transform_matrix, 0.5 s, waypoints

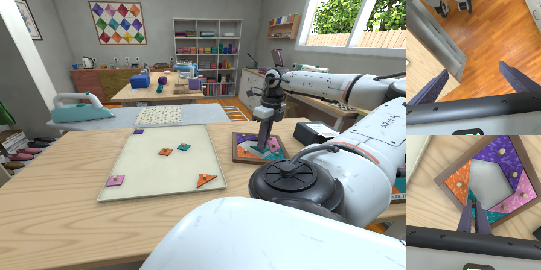R 87 -670 60, 1 0 -100, -52 -86 -1, 8. L 492 182 363, 0 0 -100, 0 100 0, 128. Base. Head -68 30. Camera 104 -84 418, 32 -80 -50, -93 -37 0
right matrix: 0.855 -0.518 0.005 0.087 -0.518 -0.855 0.004 -0.670 0.003 -0.006 -1.000 0.060; gripper: 0.008
left matrix: -1.000 -0.002 0.001 0.492 -0.002 1.000 -0.001 0.182 -0.001 -0.001 -1.000 0.363; gripper: 0.128
base: 0.000 0.000 0.000
head: -1.187 0.523

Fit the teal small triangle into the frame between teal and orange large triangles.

right matrix: 0.857 -0.516 0.004 0.085 -0.516 -0.857 0.005 -0.671 0.001 -0.006 -1.000 0.047
left matrix: -1.000 -0.001 -0.001 0.492 -0.001 1.000 0.000 0.182 0.001 0.000 -1.000 0.362
